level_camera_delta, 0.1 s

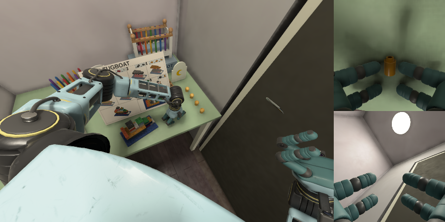R 264 190 68, -37 -85 38, 75 -51 -42, 34, tips 19 -25 109, 19 25 109, -19 25 110, -19 -25 110. L 40 666 367, 0 100 0, 79 0 61, 22, tips 19 19 109, 19 -19 110, -19 -18 109, -19 18 108. Base. Head 29 57. Camera 660, 0 84 54, 100 0 0

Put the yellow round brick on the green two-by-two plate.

R500500500500500500501t500500501i500500501m500500500r500500500 L500500500500500500504t500502500i500498500m500497501r500503501 B500500500
